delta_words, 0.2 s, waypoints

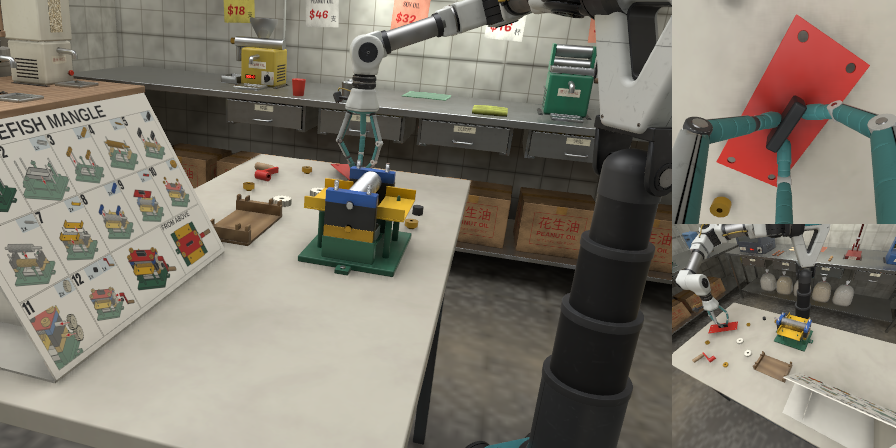R 80 377 1504, 0 100 0, 94 0 35, 26, tips 0 -9 199, 21 13 200, -22 13 201. Base. Camera 413, 2 34 94, 100 -6 0

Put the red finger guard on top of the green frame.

R left 2 up 28 near 44 ccw 14 close 15t500512495i498491499m501491499 B500500500
